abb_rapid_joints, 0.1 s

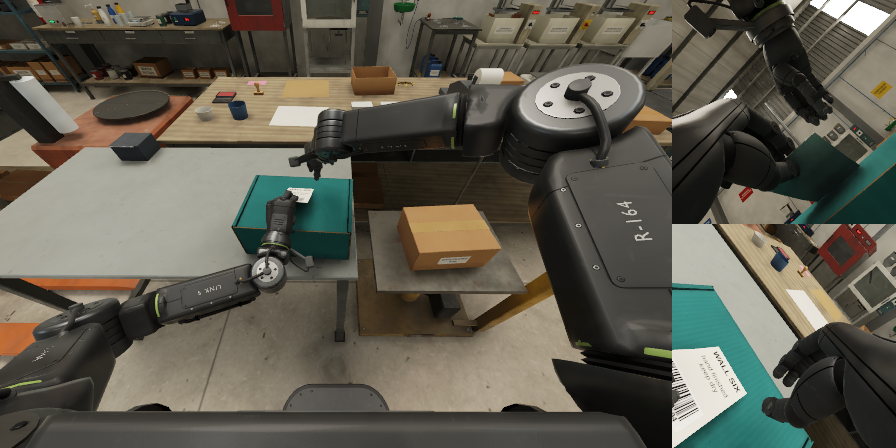R joints 108 11 -115 84 -113 46 -110, 615 58 212, 13 5 -99, 92 35 14, 20, tips 13 23 105, 18 55 105, 3 56 105, -10 56 102, -23 58 92. L joints 37 44 -73 118 -60 -66 94, 546 112 173, 93 -2 -38, -37 10 -92, 0, tips 13 -35 104, 19 -45 105, 5 -44 105, -9 -36 47, -18 -34 43. Torso joints 761. Base. Head 0 50. Camera 131 1 577, 64 0 -77, 0 -100 0
T_ROB_R: MoveAbsJ [108.4,10.8,-115.1,84.3,-113.2,45.7,-110.4], vmax, fine, tool0;
T_ROB_R: g_MoveTo 20.0;
T_ROB_R: Set_thumb [12.6,22.8,104.5];
T_ROB_R: Set_index [17.6,55.3,104.9];
T_ROB_R: Set_middle [3.4,55.5,105.2];
T_ROB_R: Set_ring [-10.5,56.3,102.3];
T_ROB_R: Set_little [-23.5,57.5,91.9];
T_ROB_L: MoveAbsJ [37.0,43.6,-72.8,117.9,-59.6,-65.9,93.8], vmax, fine, tool0;
T_ROB_L: g_MoveTo 0.0;
T_ROB_L: Set_thumb [12.8,-34.7,104.1];
T_ROB_L: Set_index [19.4,-44.5,105.0];
T_ROB_L: Set_middle [4.9,-43.8,105.2];
T_ROB_L: Set_ring [-8.6,-35.5,47.0];
T_ROB_L: Set_little [-18.2,-34.3,43.3];
Set_torso [761.4];
Set_base [0.0,0.0,0.0];
Set_head [0.0,49.9];

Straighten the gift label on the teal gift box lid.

T_ROB_R: g_MoveTo 20.3;
T_ROB_R: Set_thumb [12.8,22.5,104.6];
T_ROB_R: Set_index [17.6,55.4,104.9];
T_ROB_R: Set_middle [3.4,56.0,105.1];
T_ROB_R: Set_little [-23.4,57.4,91.9];
T_ROB_L: MoveAbsJ [37.0,44.1,-72.9,119.1,-55.5,-66.0,92.1], vmax, fine, tool0;
T_ROB_L: Set_thumb [13.1,-41.1,101.9];
T_ROB_L: Set_index [19.1,-41.5,104.1];
T_ROB_L: Set_middle [5.2,-40.4,102.9];
T_ROB_L: Set_ring [-8.7,-35.2,46.9];
T_ROB_L: Set_little [-17.6,-33.9,43.5];
Set_head [0.2,50.0];
